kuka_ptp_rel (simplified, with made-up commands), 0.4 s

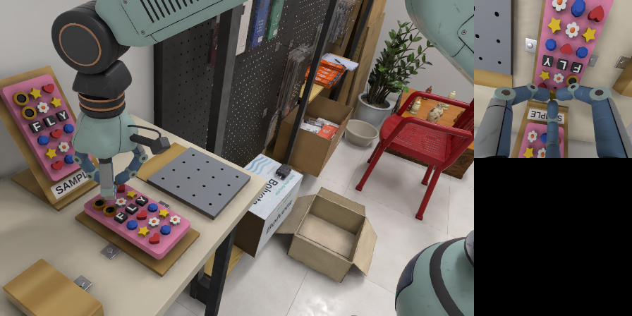R joints -38 47 70 -5 57 -50, 480 381 60, 0 0 -100, 0 100 0, 12, tips 0 -14 132, 12 7 133, -12 7 133. Torso joints 277. Base. Camera 71 549 464, 52 -60 -60, -67 -73 15

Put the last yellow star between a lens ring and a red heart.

PTP_REL {A1 -0.12, A2 0.50, A3 -0.75, A4 0.53, A5 0.53, A6 0.44}
GRIP(0.0)
